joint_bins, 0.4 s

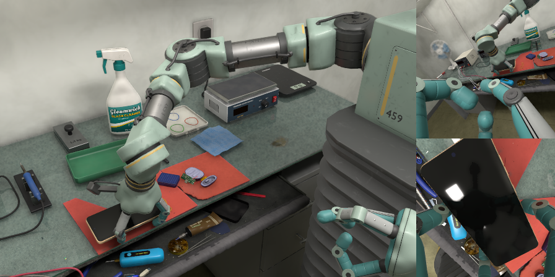R joints 80 39 -96 85 -145 109 -18, 552 -315 34, 2 -31 -95, -85 -51 14, 90, tips 0 -53 146, 51 30 146, -41 21 146. L joints 13 24 -1 143 -125 76 -125, 397 68 268, 44 -90 -7, -90 -44 3, 9, tips 0 0 147, 16 -10 108, -16 -9 108. Torso joints 358. Camera 785 351 705, -45 -70 -55, -84 54 0

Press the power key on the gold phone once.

117 138 153 129 129 124 179 134 128 128 128 128 128 128 128 128 128 132 114 93 117 97 117 117 18 128 128 128 128 128 128 128 128 128 128
